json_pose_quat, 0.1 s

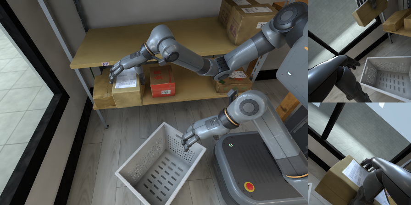R 690 -198 763, 27 1 -96, 96 7 27, 96, tips 17 -12 121, 30 116 117, 6 111 122, -19 112 118. L 434 35 648, 0 0 -100, -100 0 0, 96, tips 17 13 122, 29 -106 123, 6 -107 125, -18 -107 121. Camera 589 321 1176, 0 -68 -73, -100 7 -7
{"right": {"position": [0.690, -0.198, 0.763], "rotation": [0.096, 0.675, 0.725, 0.097], "gripper": 0.096, "thumb": [0.017, -0.012, 0.121], "index": [0.030, 0.116, 0.117], "middle": [0.006, 0.111, 0.122], "ring": [-0.019, 0.112, 0.118]}, "left": {"position": [0.434, 0.035, 0.648], "rotation": [0.000, 0.707, -0.707, -0.001], "gripper": 0.096, "thumb": [0.017, 0.013, 0.122], "index": [0.029, -0.106, 0.123], "middle": [0.006, -0.107, 0.125], "ring": [-0.018, -0.107, 0.121]}}

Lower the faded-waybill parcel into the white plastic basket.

{"right": {"position": [0.680, -0.165, 0.723], "rotation": [0.080, 0.624, 0.771, 0.098], "gripper": 0.095, "thumb": [0.016, 0.004, 0.124], "index": [0.033, 0.111, 0.119], "middle": [0.005, 0.105, 0.123], "ring": [-0.019, 0.106, 0.120]}}
